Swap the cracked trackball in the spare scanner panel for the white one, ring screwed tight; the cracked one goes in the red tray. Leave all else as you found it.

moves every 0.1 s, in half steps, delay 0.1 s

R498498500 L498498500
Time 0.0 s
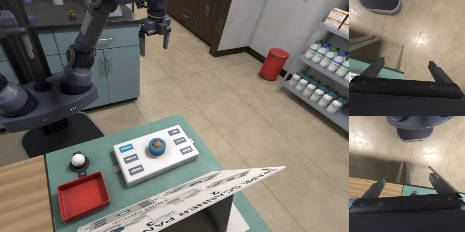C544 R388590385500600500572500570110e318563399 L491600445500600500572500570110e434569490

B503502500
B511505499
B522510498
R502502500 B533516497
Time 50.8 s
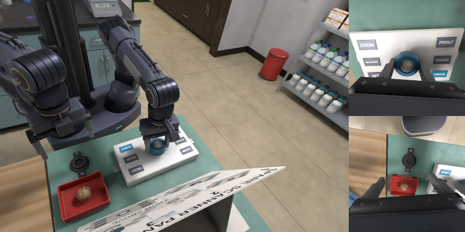C544 R443618334500600500574500567110e375564373 L502640354500600500407500463056e459574419

L500500502500556502500
L500500502500580500500
L500500502500598500500
L500500502500604502500
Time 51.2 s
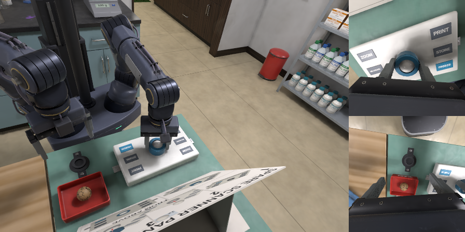C544 R443618334500600500574500567110e375564373 L502640354500600500400500499056e462573421

L498500502500606500500
L498500502500606500500
L498500502500604500500
L498500502500604500500
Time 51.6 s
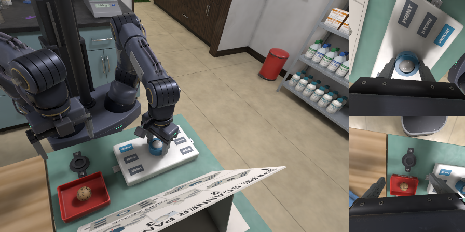C544 R443618334500600500574500567110e375564373 L503640354500600500430500571056e468571424

L498500502500604500500
L498500502500604500500e519500505
L499500504500606500500
L499500504500604500500
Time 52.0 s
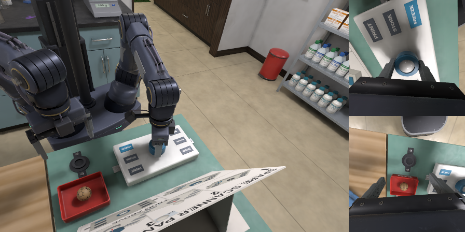C544 R443618334500600500574500567110e375564373 L503640354500600500502500600056e474571426

L499500504500604500500
L499500504500606500500
L499500504500606500500
L499500504500604500500
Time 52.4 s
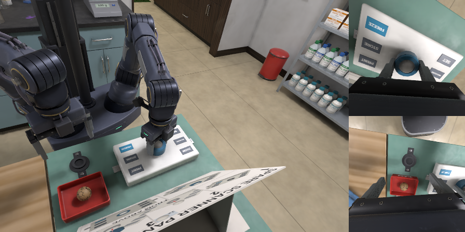C544 R443618334500600500574500567110e375564373 L503640354500600500572500569056e479571428

L499500504500604500500
L499500504500604500500
L499500504500606500500
L499500504500602500500
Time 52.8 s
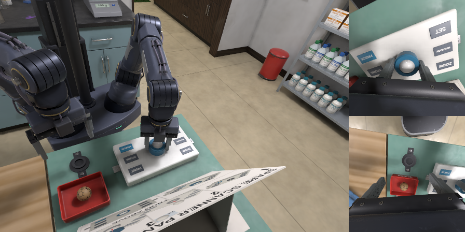C544 R443618334500600500574500567110e375564373 L502640354500600500600500496056e485572430

L499498504500604500500
L501498504500606500500
L501498504500606500500
L501498504500604500500
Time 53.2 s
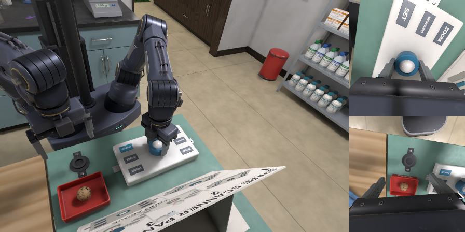C544 R443618334500600500574500567110e375564373 L502640354500600500567500426056e489573431

L501498504500604500500
L501498504500604500500e514506502
L501498504500604500500
L501498504500602500500
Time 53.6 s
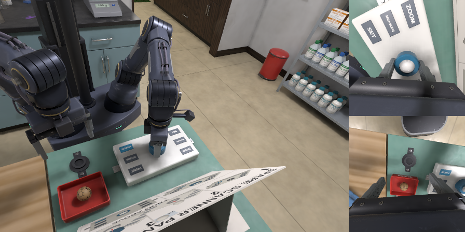C544 R443618334500600500574500567110e375564373 L502640354500600500494500400056e493574432

L501498504500600500500
L501498504500588500500
L501498504500570500500
L500498502500548500500
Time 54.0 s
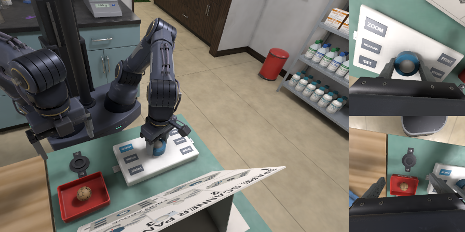C544 R443618334500600500574500567110e375564373 L502640354500600500428500430056e497576432

L500498502500534500500
L500498502500522500500
L500498502500512500500
L500498502500508500500
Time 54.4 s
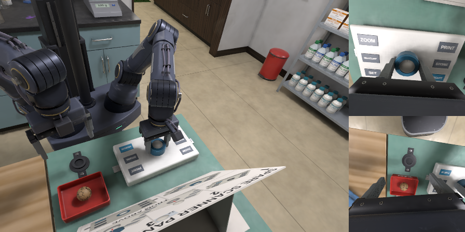C544 R443618334500600500574500567110e375564373 L502640354500600500412500452056e499577432

hold
L500498502500504500500
L500498502500504500500
L500498502500506500500
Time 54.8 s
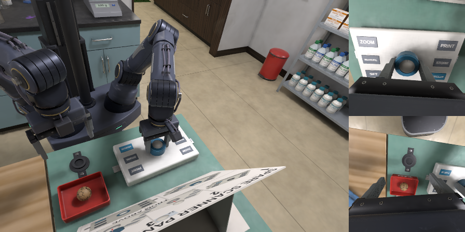C544 R443618334500600500574500567110e375564373 L502640354500600500410500456056e499577432

hold
L500498502500504500500
L500498502500504500500
L500498502500504500500
